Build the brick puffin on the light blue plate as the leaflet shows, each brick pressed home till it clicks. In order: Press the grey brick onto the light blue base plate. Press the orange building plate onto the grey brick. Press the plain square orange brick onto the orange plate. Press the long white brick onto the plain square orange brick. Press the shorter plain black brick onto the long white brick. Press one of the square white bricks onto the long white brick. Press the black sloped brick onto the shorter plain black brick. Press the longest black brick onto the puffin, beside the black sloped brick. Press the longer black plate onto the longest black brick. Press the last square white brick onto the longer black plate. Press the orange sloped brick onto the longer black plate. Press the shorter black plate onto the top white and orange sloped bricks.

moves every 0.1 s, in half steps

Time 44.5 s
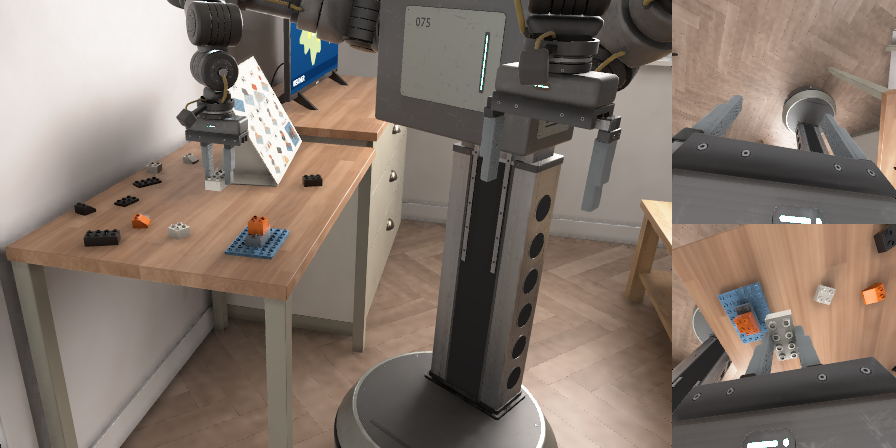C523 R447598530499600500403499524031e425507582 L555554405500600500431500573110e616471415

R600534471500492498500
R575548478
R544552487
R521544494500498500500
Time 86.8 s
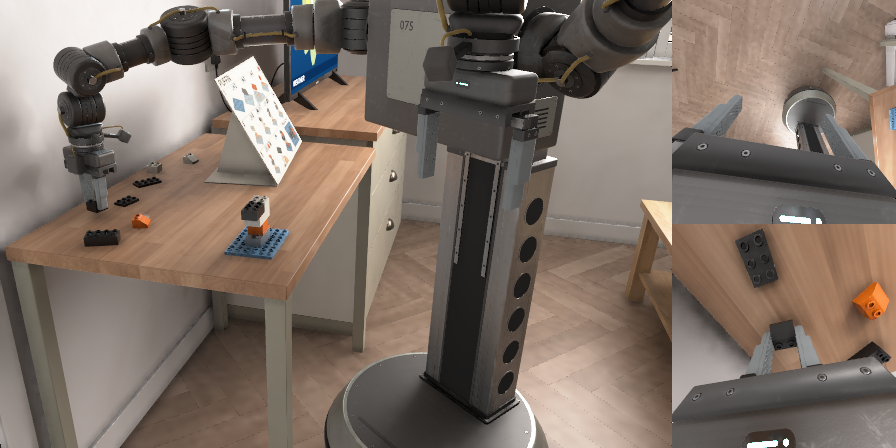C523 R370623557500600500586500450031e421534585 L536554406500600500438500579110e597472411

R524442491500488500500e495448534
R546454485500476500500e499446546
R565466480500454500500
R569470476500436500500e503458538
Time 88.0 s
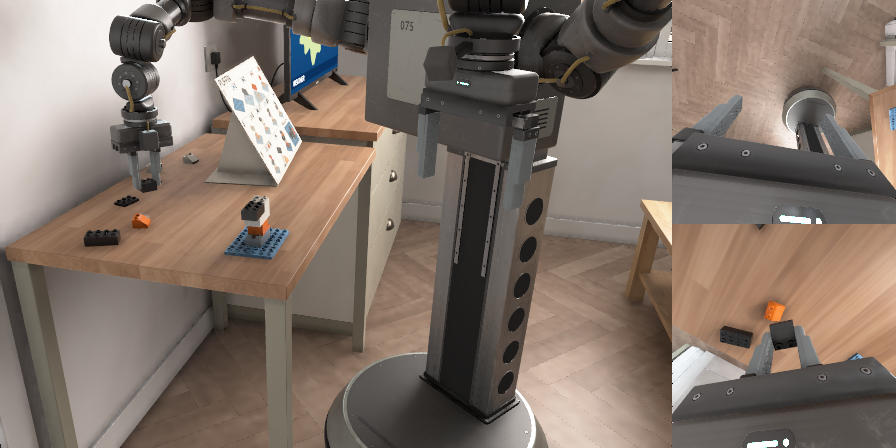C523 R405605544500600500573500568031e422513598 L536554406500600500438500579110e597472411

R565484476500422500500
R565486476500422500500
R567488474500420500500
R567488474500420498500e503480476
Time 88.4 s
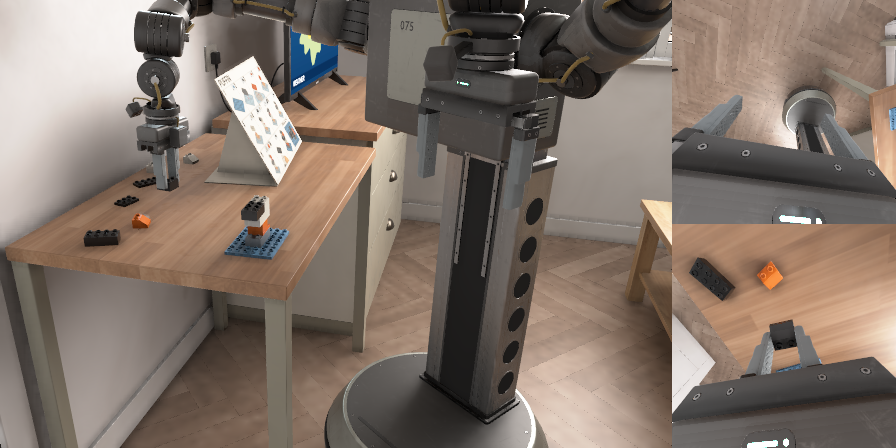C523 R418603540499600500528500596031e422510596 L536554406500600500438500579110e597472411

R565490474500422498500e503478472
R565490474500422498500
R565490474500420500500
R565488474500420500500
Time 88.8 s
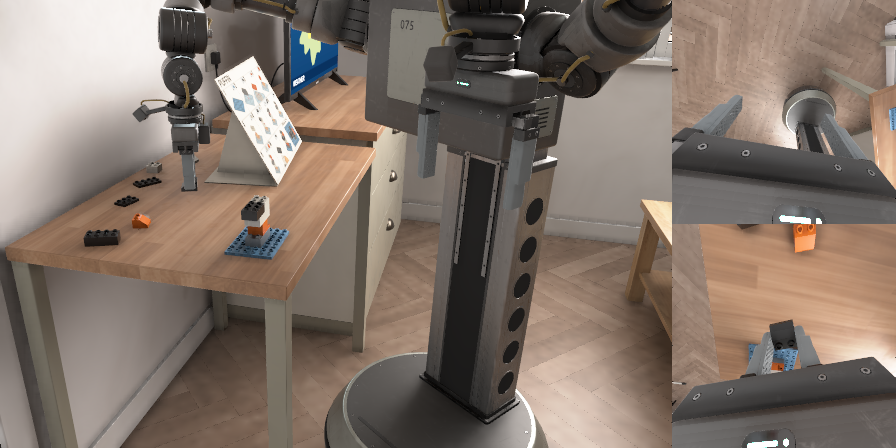C523 R430601534500600500475500597031e423506590 L536554406500600500438500579110e597472411

R567490474500420500500
R567490474500422498500
R567492474500422498500
R565492476500422500500
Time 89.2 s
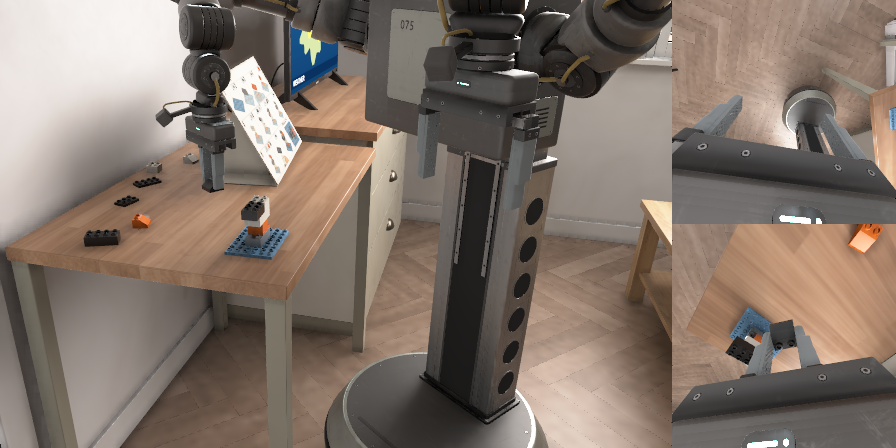C523 R443599529500600500430500571031e424504582 L536554406500600500438500579110e597472411

R567492474500420500500
R567492474500422500500
R569496472500434498500
R569500474500446498500
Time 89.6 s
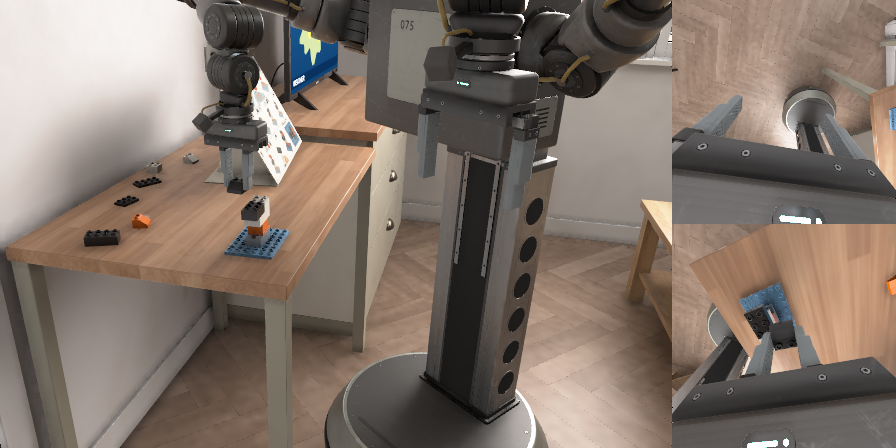C523 R456598524500600500405500530031e426502571 L536554406500600500438500579110e597472411

R555506479500466498500
R536512487
R516514492498496500500
R506512498
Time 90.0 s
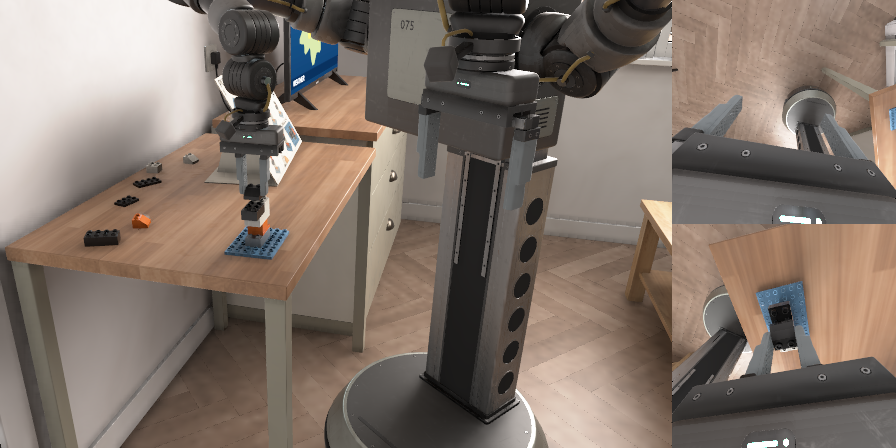C523 R462600522500600500402500519031e427503564 L537554406500600500438500579110e597472411

hold
hold
R500500500
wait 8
R500504500
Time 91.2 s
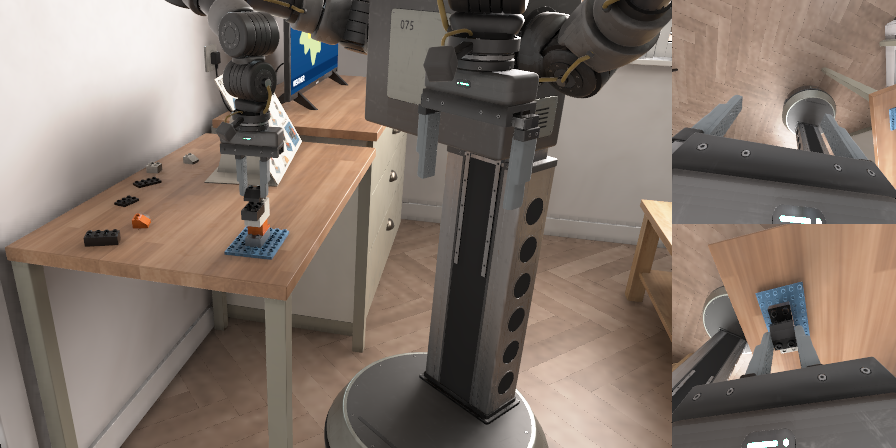C523 R462601522500600499402500519031e427504564 L536554406500600500438500579110e597472411

R500508498
R500510498
R500508498
R500508500
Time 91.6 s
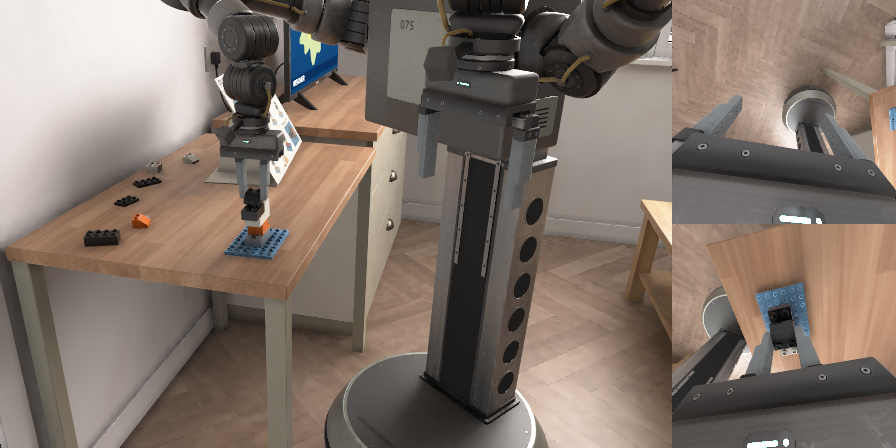C523 R462602521500600500402500519031e427505563 L536554406500600500438500579110e597472411

R500508500
R500508500
R500506500
R500510500
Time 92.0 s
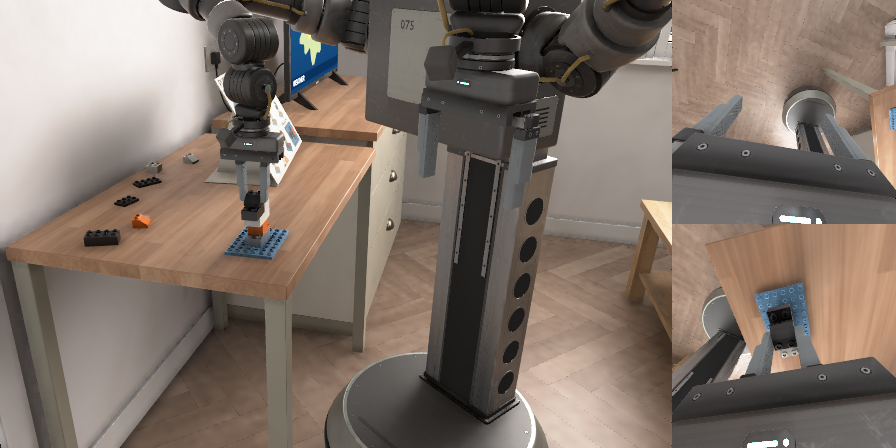C523 R462603521500600499402500519031e427506563 L537554406500600500438500579110e597472411

R500514502
R500516502502500500500
R500516502
R500516504
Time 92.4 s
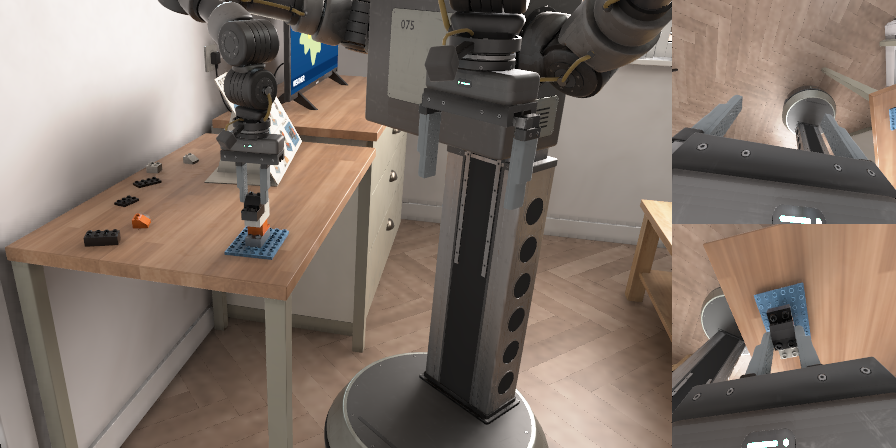C523 R462604521500600500402500519031e427507562 L537554406500600500438500579110e597472411

hold
R500510502e502502494
R500506502e502496496
R500504502
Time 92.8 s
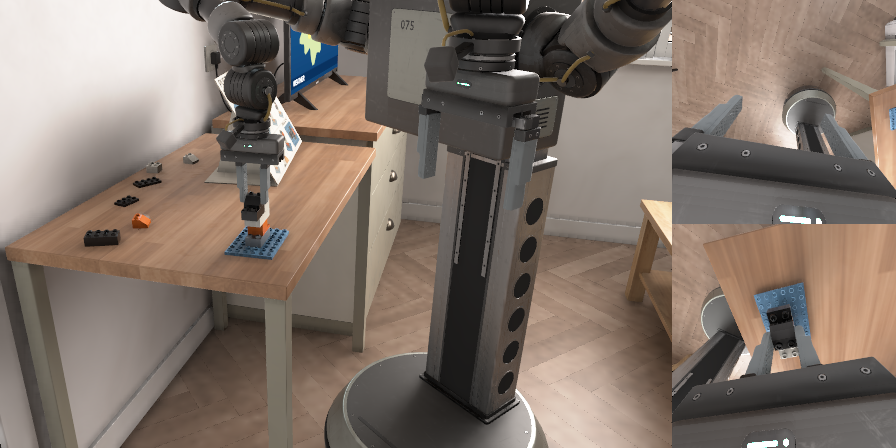C523 R462604521500600500402500519031e427506562 L537555406500600500438500579110e597472411

R500502500
hold
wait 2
R500502502500500500516
hold
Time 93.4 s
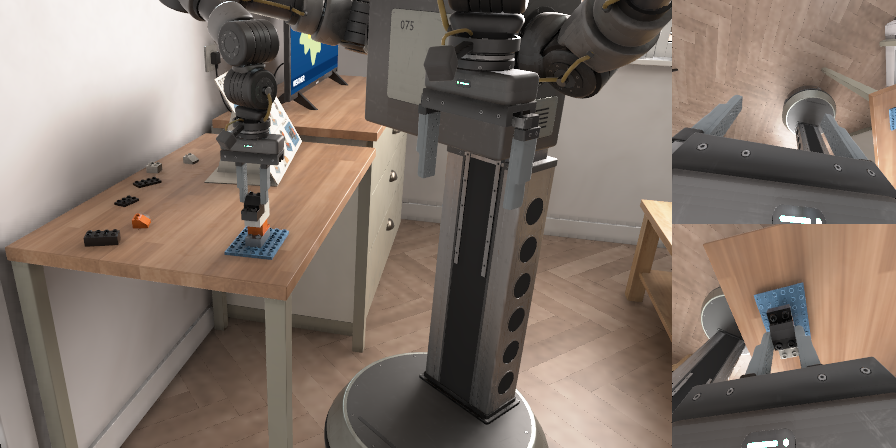C523 R462604521500600500402500519036e427506562 L536554406500600500438500579110e597472411

hold
hold
R500494500
R500484500
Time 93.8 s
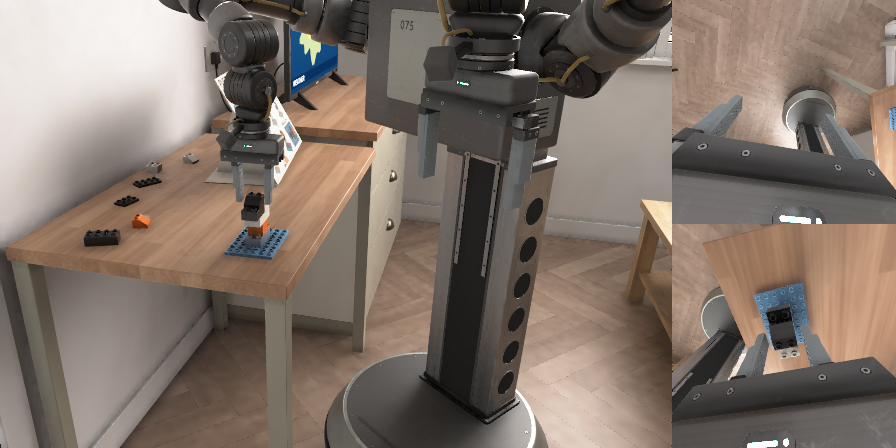C523 R462604521500600500402500519047e427506562 L536554406500600500438500579110e597472411

R500464500500500500535
R498444500
R486432500
R468438501500496500500
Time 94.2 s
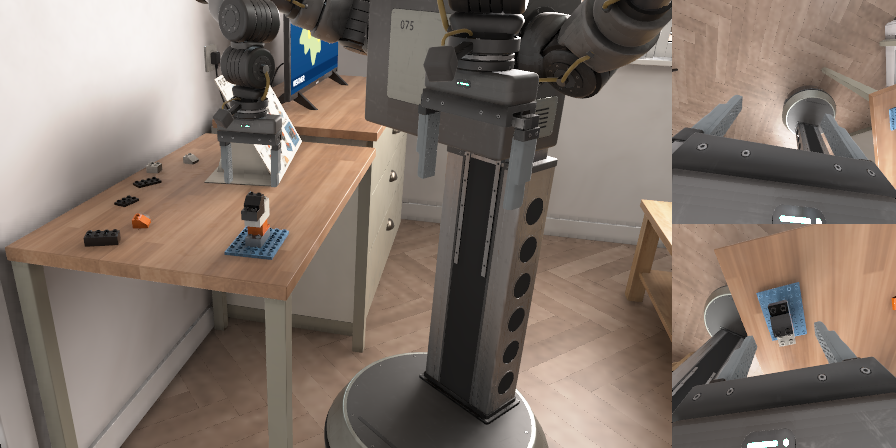C523 R461593521500600500402500519082e428499565 L537554406500600500438500579110e597472411

R438456502500492500500
R410478502500488500500
R392498503500486500500e489504550
R384514503500486500500e491512534
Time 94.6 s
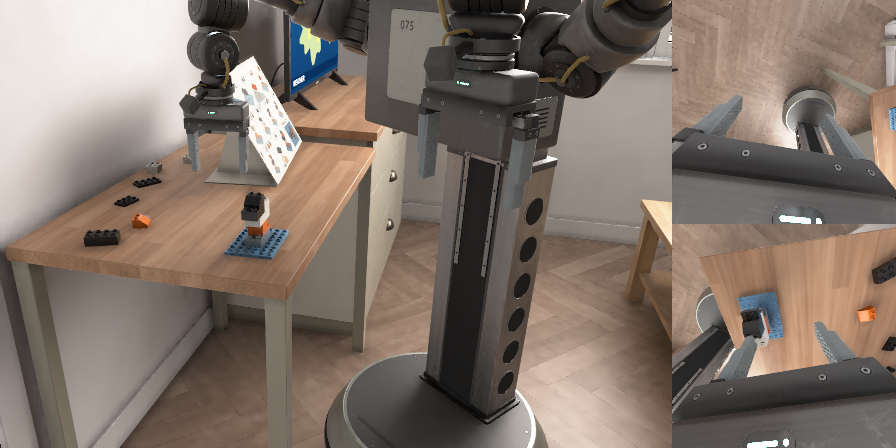C523 R446589522500600500401500512082e427496575 L536554406500600500438500579110e597472411

R380522503500484500500
R384528501500484500500
R384532501500484500500
R384536501500484502500
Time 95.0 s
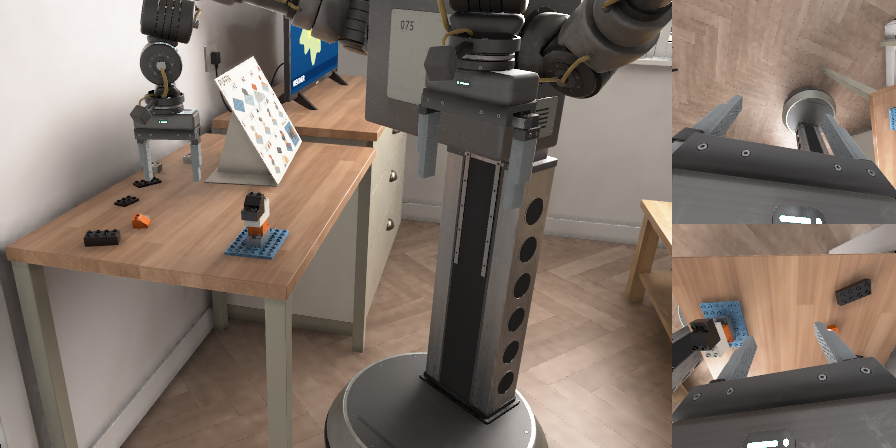C523 R421595522501600500400501501082e425501578 L536554406500600500438500579110e597472411

R386538503500484502500
R388540501500484502500
R390546501500486502500e495546468
R396554499500486502500e497552462
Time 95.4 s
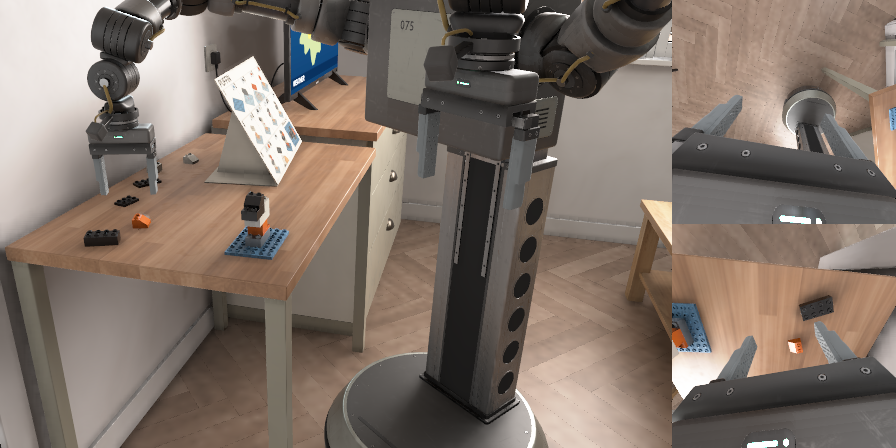C523 R400603522501600500400501491082e424507574 L536554406500600500438500579110e597472411

R410562502500486502500e497562460
R428566500500488502500e499570458
R454560499500492502500
R474552497
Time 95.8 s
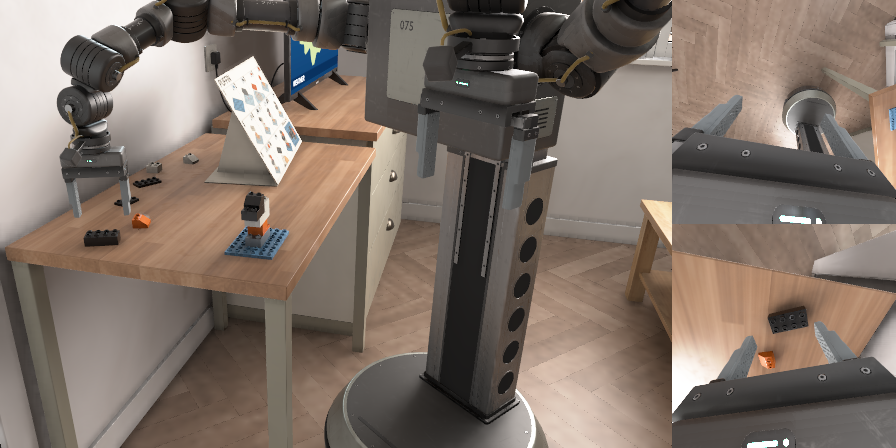C523 R387614523501600501401501484082e424520567 L536554406500600500438500579110e597472411

R490536498
R498522498
R500510498
R500504500
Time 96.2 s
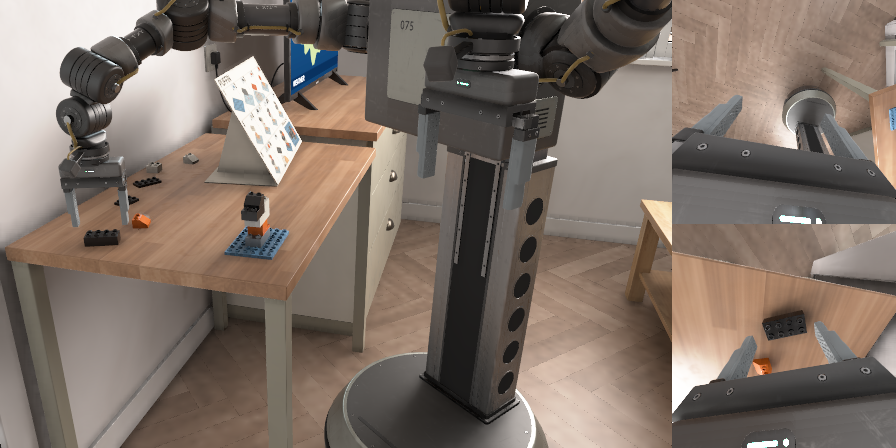C523 R386618522500600500401500484082e424523565 L536554406500600500438500579110e597472411

hold
hold
hold
R500510498
R498522498500498500500
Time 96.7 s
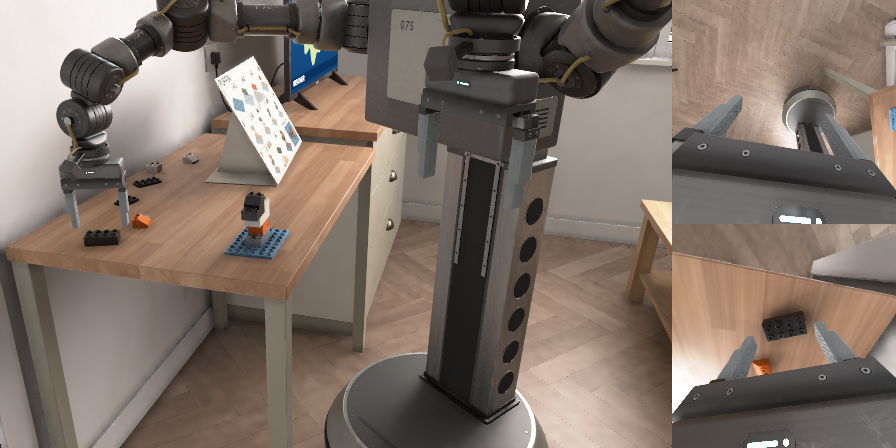C523 R386619522500600500401500484082e424524565 L536554406500600500438500579110e597472411

R498532500
R498532500500500500495
R498526500
R500518500
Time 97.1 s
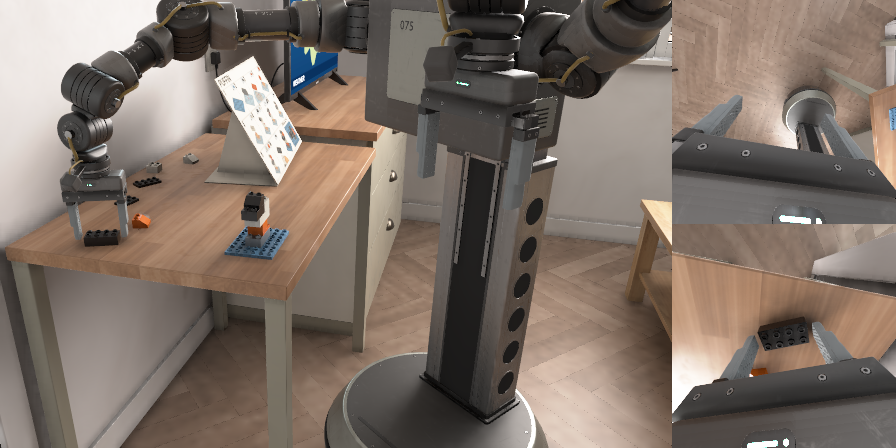C523 R386625522500600501401500483076e424528563 L536554406500600500438500579110e597472411

R500510500
R502506500
hold
R500502500
hold
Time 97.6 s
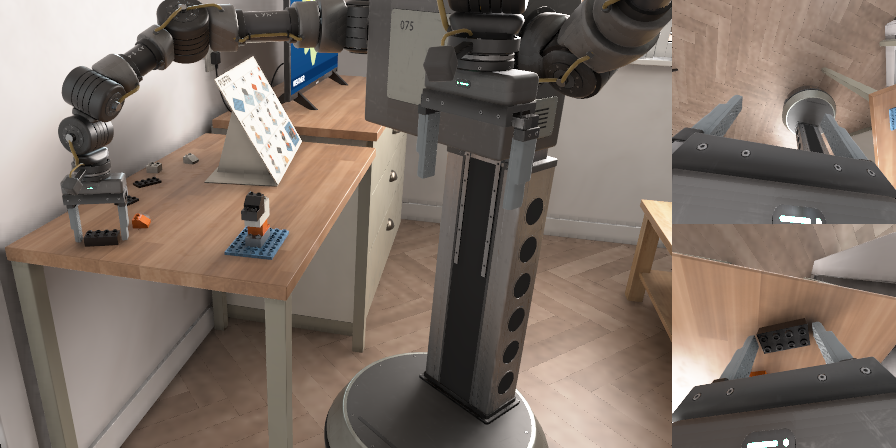C523 R386626522500600500401500483077e424529563 L536554406500600500438500579110e597472411

R500500500500500500460
R500498500500500500460
R500498500500500500460
R500500500500500500460
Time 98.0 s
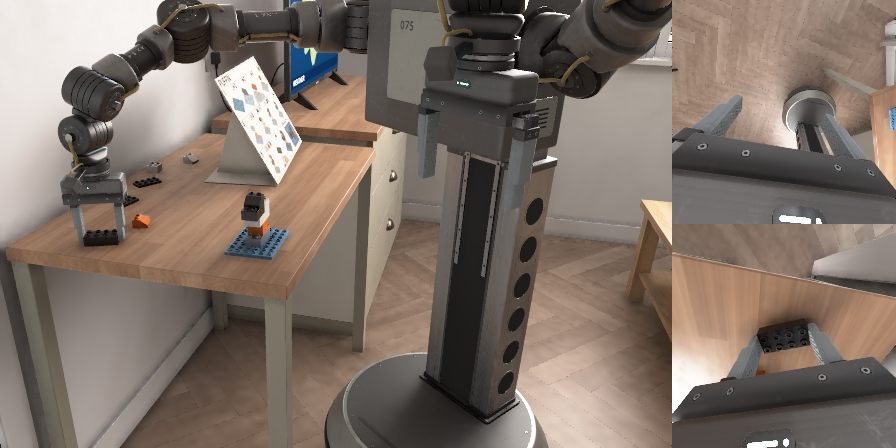C523 R385626522500600500401500483063e424529563 L536554406500600500438500579110e597472411

R500500500500500500460
R500500500500500500490
R500502500500500500490
R500502500500500500490
hold
R502504500
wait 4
R500492500
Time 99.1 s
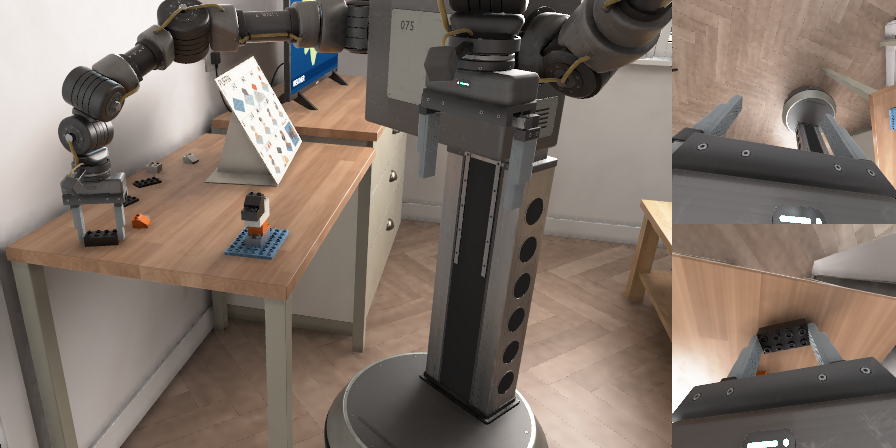C523 R386626522500600500401500483063e424529562 L537554406500600500438500579110e597472411

R500478502
R500450502
R504428500
R524410501500502500500
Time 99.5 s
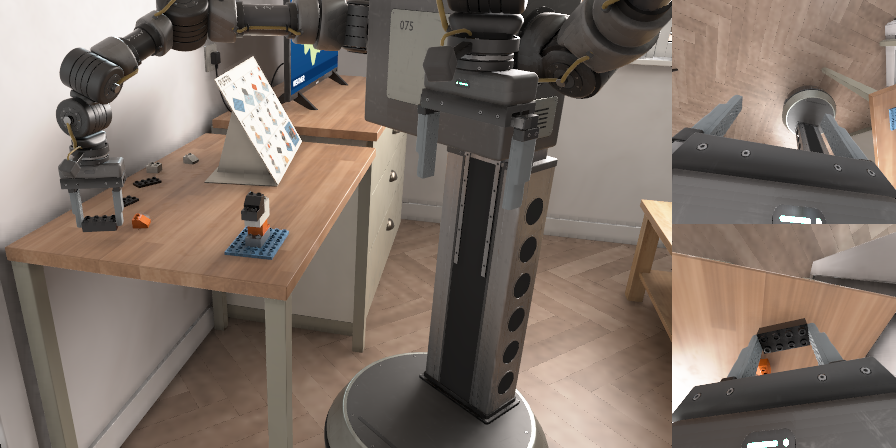C523 R386616522500600500401500483063e424523565 L536554406500600500438500579110e597472411

R548408505500506500500
R574418508500512500500
R594430511500514498500
R606444511502516498500
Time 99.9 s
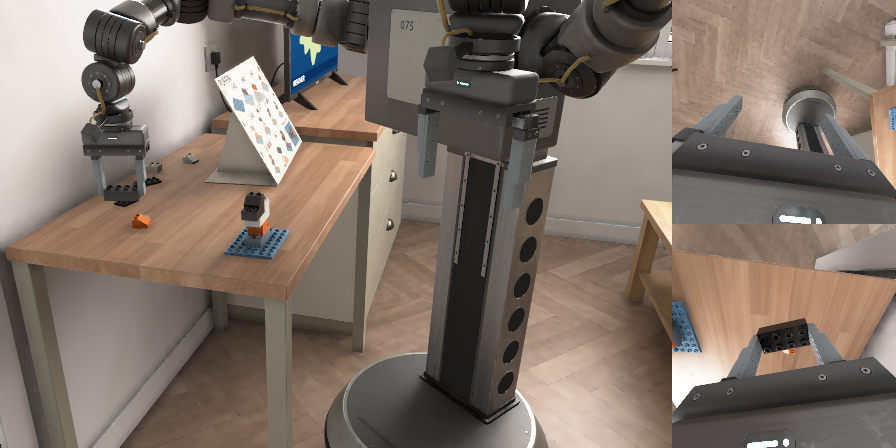C523 R401601524499600500400499491063e423512576 L536554406500600500438500579110e597472411

R612450509502516498500e505454536
R616456509502516498500e507452528
R618460511500516498500e509456520
R620466511500516498500e512456510
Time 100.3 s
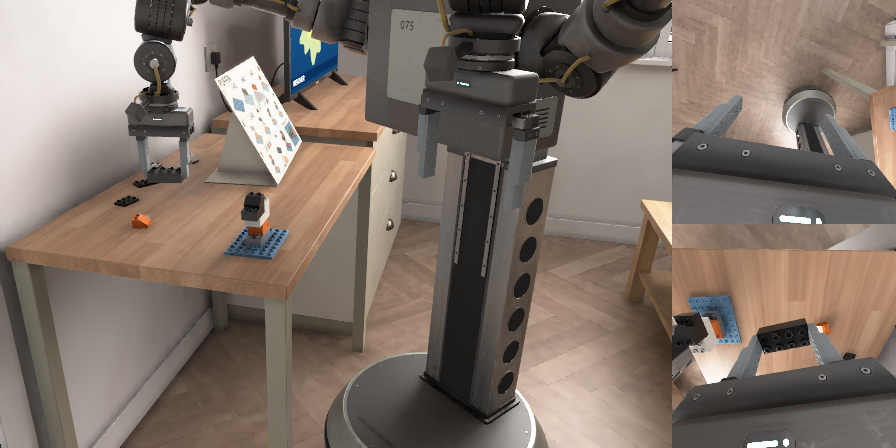C523 R422593525499600500400499501063e424503582 L536554406500600500438500579110e597472411

R620470511502516498500e514454498
R622472511502516498500e514458488
R624476509502516498500e513468480
R622484509500514498500e511478472
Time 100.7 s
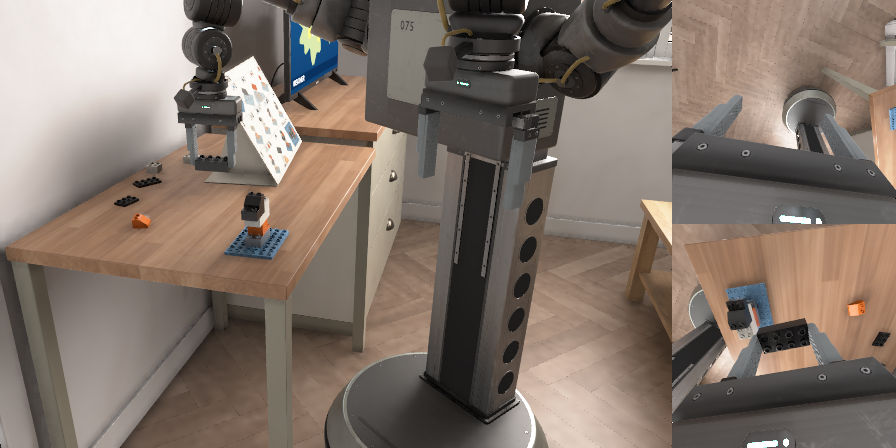C523 R445587528499600501401499511063e427495581 L536554406500600500438500579110e597472411

R618498509500514498500e511486456
R596518509500512498500
R572536506500508498500
R544544503500504498500
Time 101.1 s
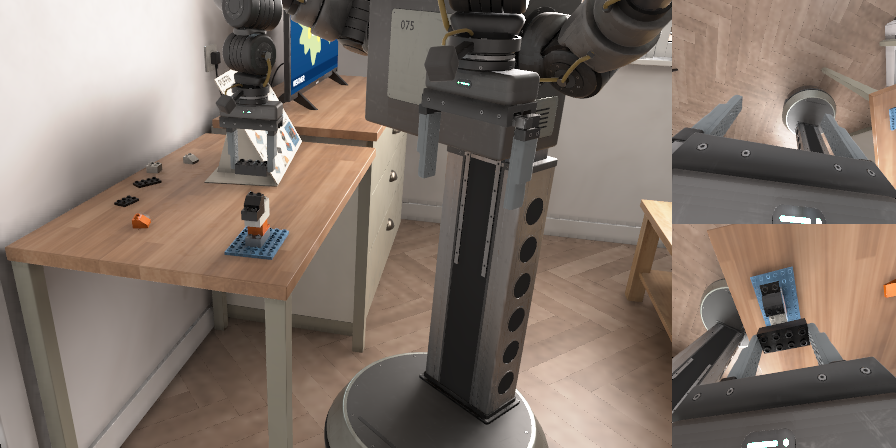C523 R462591529500600501402499518063e428495572 L537554406500600500438500579110e597472411

R522540501500502498500
R506528502
R500516502
R500508500
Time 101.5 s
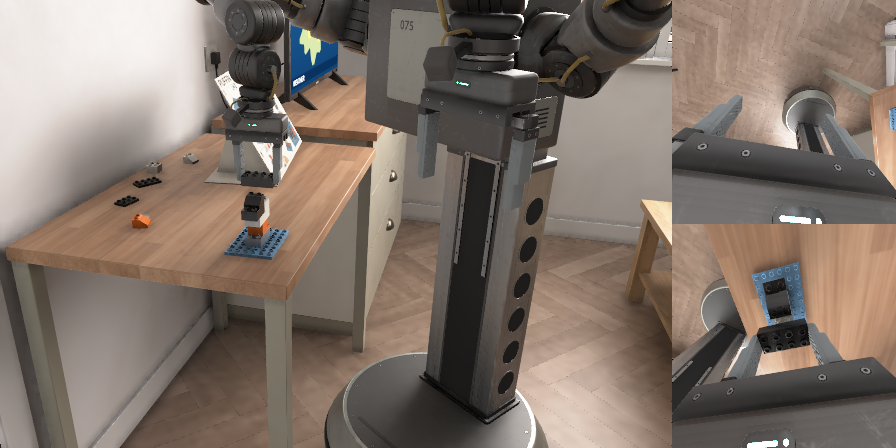C523 R464596529500600501402500519063e427500569 L536554406500600500438500579110e597472411

hold
hold
hold
hold
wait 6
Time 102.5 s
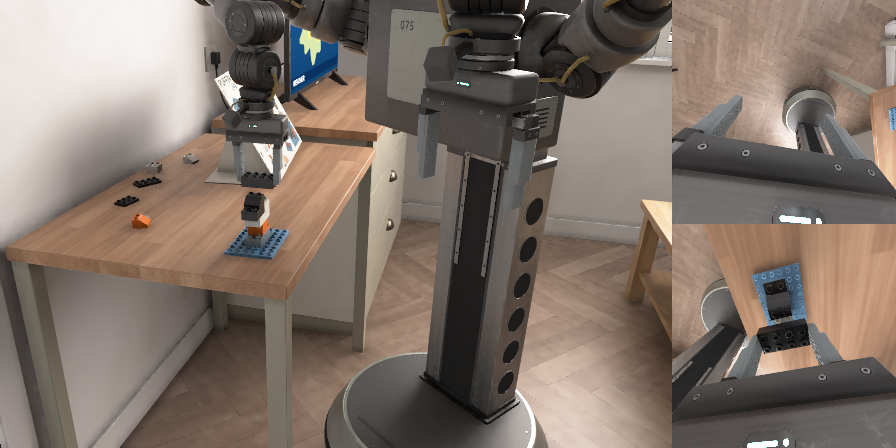C523 R464596529500600501402500518063e427500569 L536554406500600500438500579110e597472411

R500506500
R500512500500502500500
R500518500
R498518498
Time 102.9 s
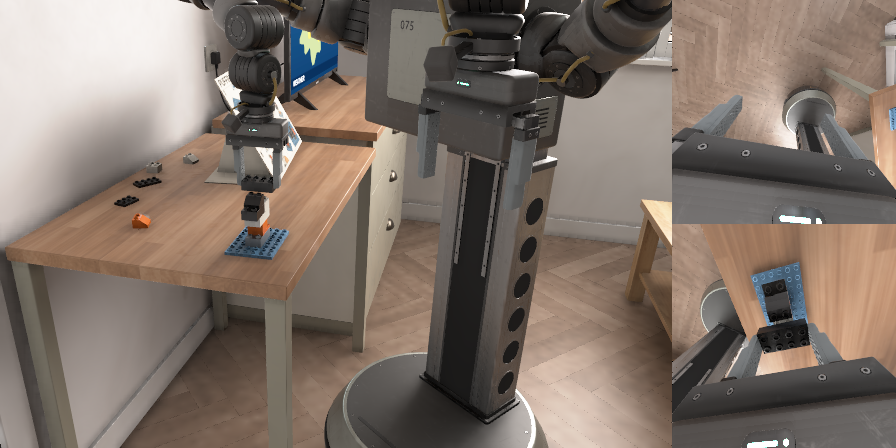C523 R464599529500600501402500519063e427502568 L536554406500600500438500579110e597472411

R498518498498500500500
R500518498
R500514498
R500510498
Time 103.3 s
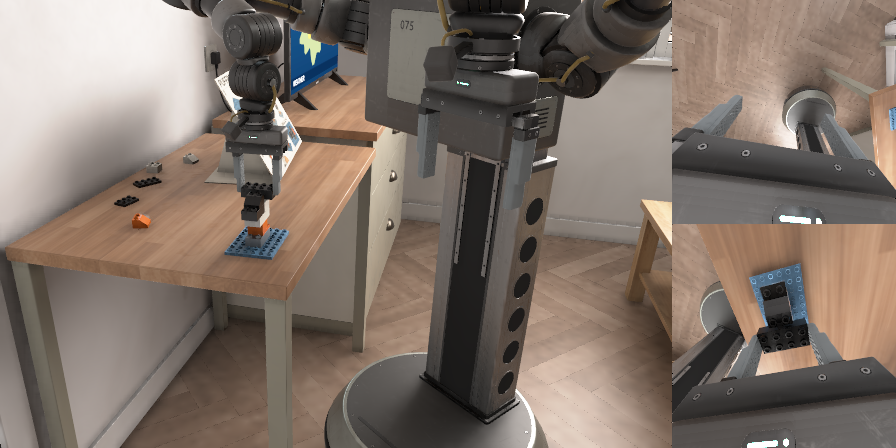C523 R464602529500600500402500519063e426505567 L536554406500600500438500579110e597472411

R500506500
R500506500
R500508500
R500508500
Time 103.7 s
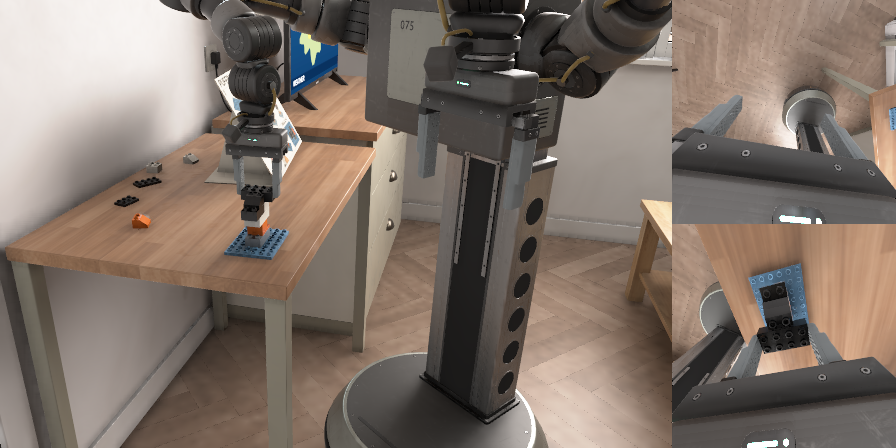C523 R464603529500600500402500519063e426506567 L536554406500600500438500579110e597472411

R500510500
R500514500
R500516498
R500516498
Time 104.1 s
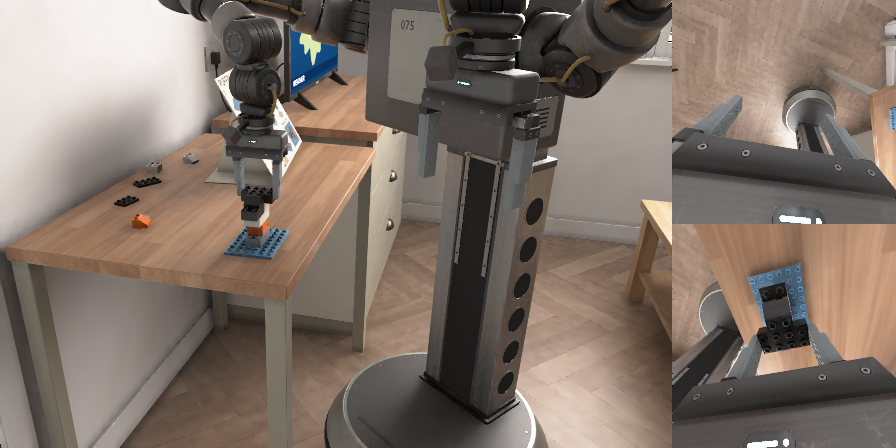C523 R464604529500600500402500519063e426507567 L537554406500600500438500579110e597472411

R500516498
hold
R500510498
R500506500
R500504500
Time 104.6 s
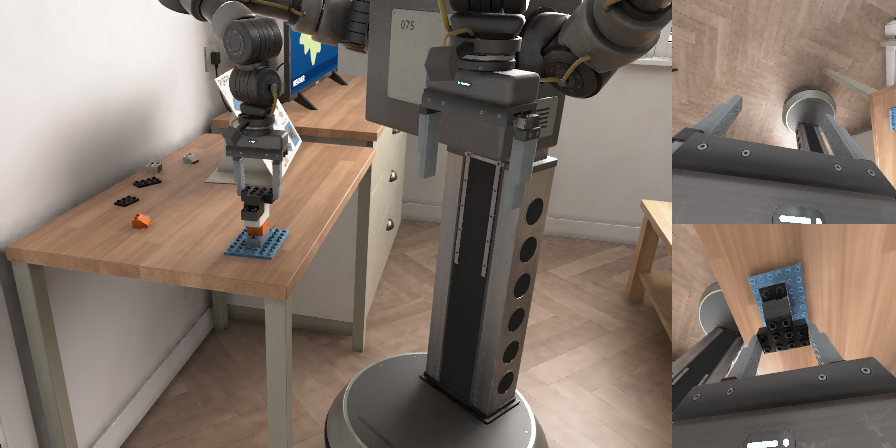C523 R464604528500600500402500519063e426507567 L537554406500600500438500579110e597472411

R500502500
hold
hold
R500502500500500500516
hold
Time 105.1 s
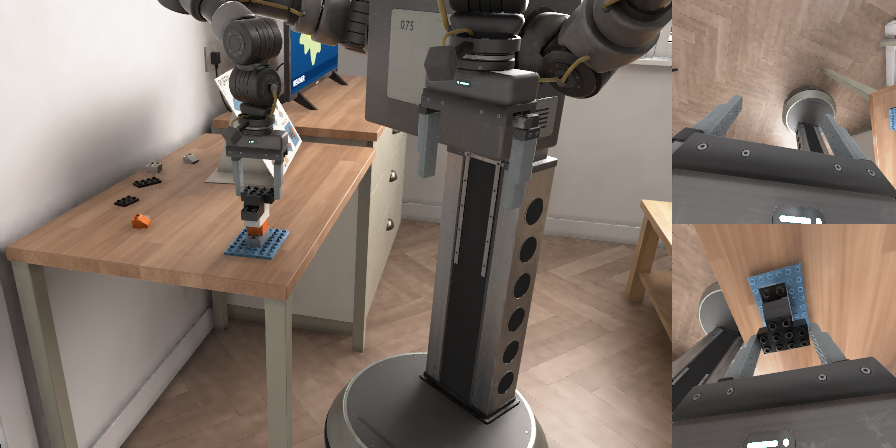C523 R464604528500600500402500519075e426507567 L536554406500600500438500579110e597472411

hold
hold
R500492500
R500482500
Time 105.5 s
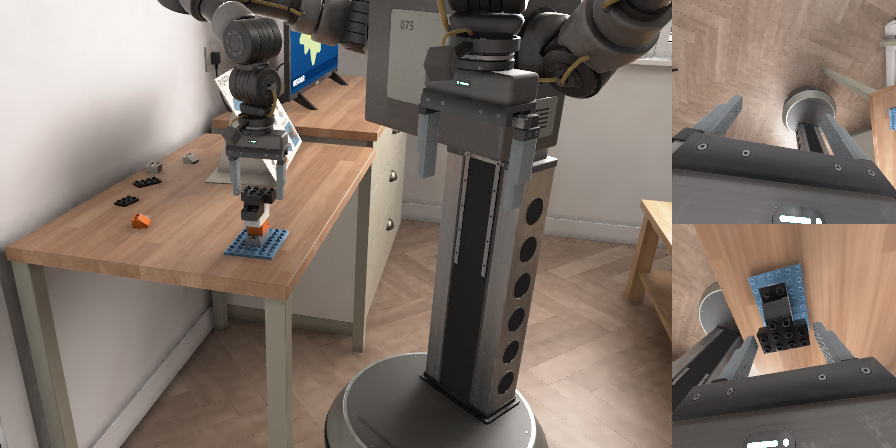C523 R464603528500600500402500519079e426507567 L536554406500600500438500579110e597472411

R498468502500500500503e506468510
R496456506e508458518
R484458518500504500500e501462540
R465474537500510500500e492482566
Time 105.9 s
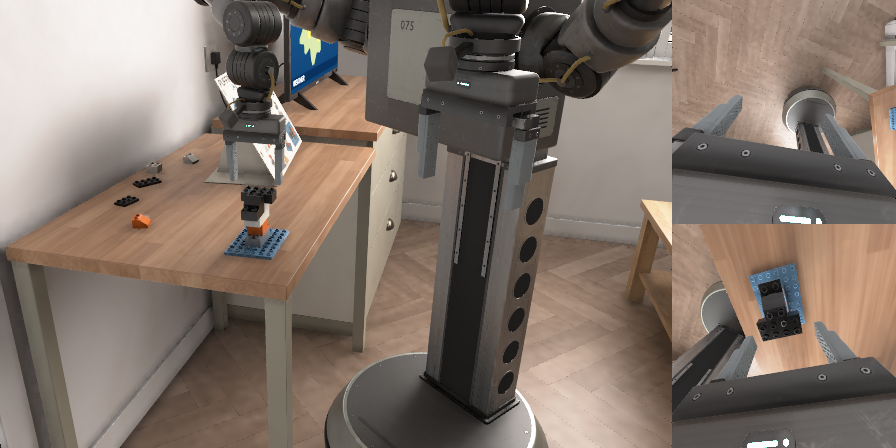C523 R462596530500600500402500521082e427500570 L537554406500600500438500579110e597472411

R442492558500526500500e485500596
R424502576500546500500e485512620
R416508584500562500500e488522632
R412510588500570500500e498524632
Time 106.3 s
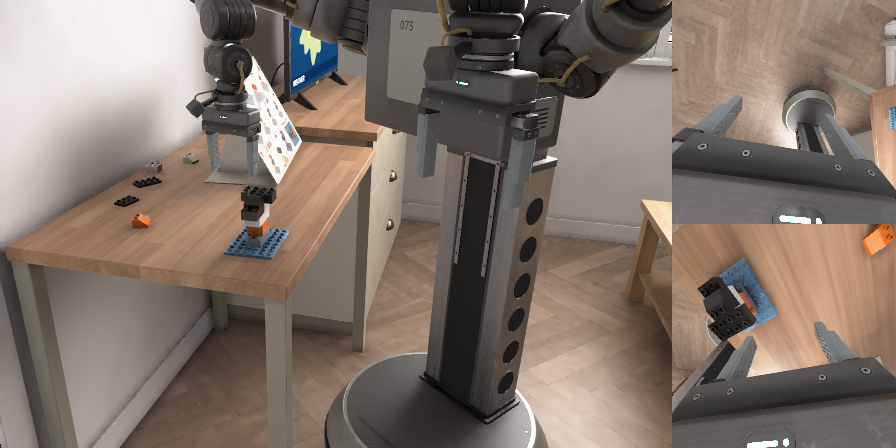C523 R447596545500600500414500550082e424502592 L536554406500600500438500579110e597472411

R412514588500574500500e507526626
R414514588500574500500
R414516588500574500500
R412516588502574502500
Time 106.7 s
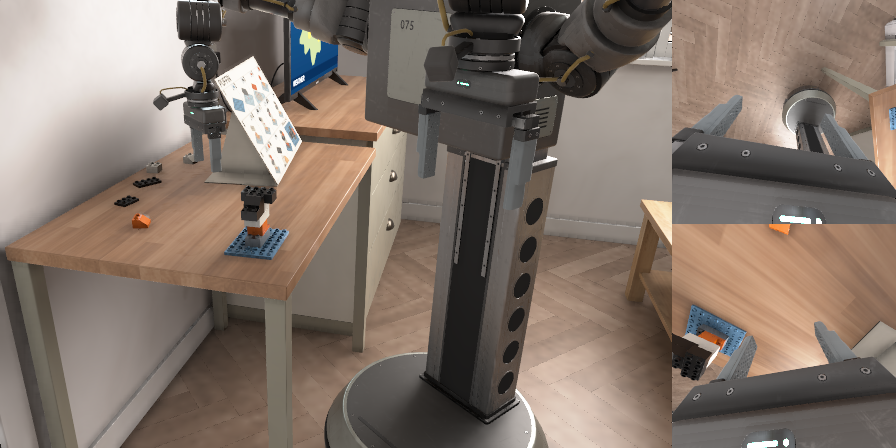C523 R430599562501600499448501585082e426507616 L536554406500600500438500579110e597472411

R414518586502574502500
R412518588502574502500
R414524586500574500500e524526563
R414530588500574502500
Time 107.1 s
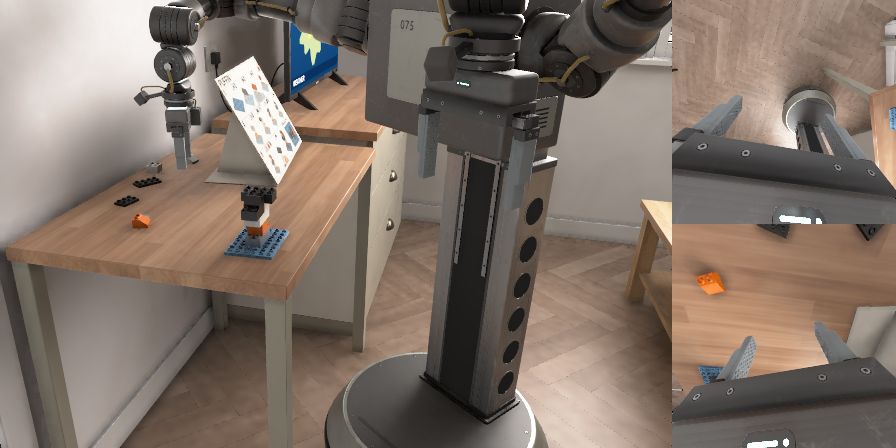C523 R414603578501600500495501600082e431514631 L536554406500600500438500579110e597472411

R414534586502574502500
R416532586502574502500
R414532584502574502500
R414532584500574502500
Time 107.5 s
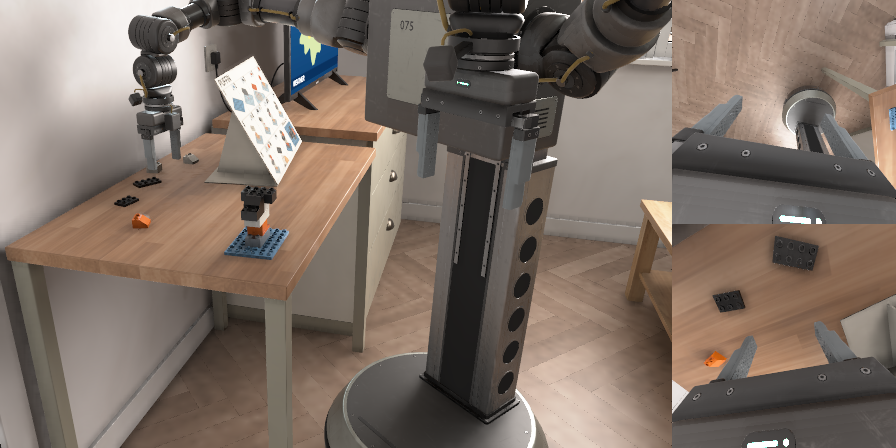C523 R398610595501600500543500590082e434519638 L536554406500600500438500579110e597472411

R418532578500566502500e496510494
R426532570500552502500e492510488
R441528552502534502500e488518482
R457526537502518502500e490524486
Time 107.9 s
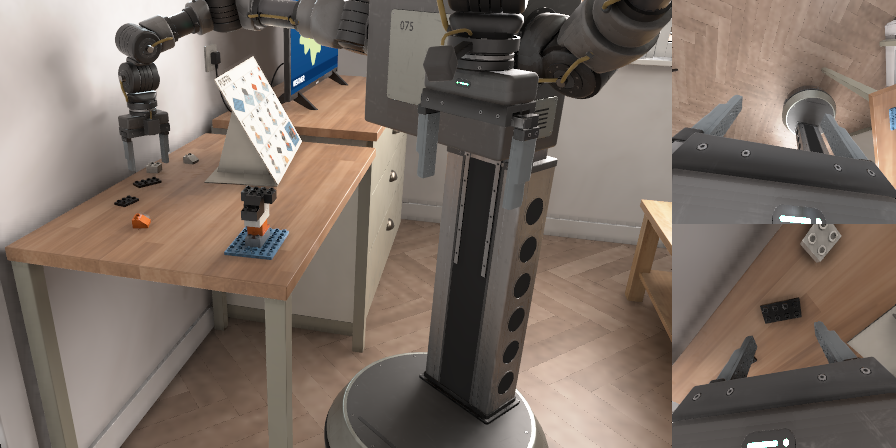C523 R384616608501600500570500572082e433522637 L536554406500600500438500579110e597472411

R473520521500508502500
R486514512
R494508504500500500500
hold
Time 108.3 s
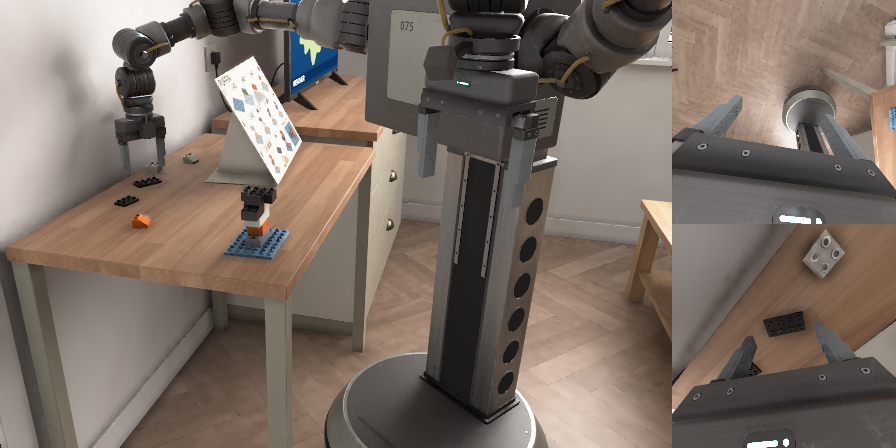C523 R382618610500600500571500570082e432524635 L536554406500600500438500579110e597472411

hold
hold
hold
R502508500
R502516502
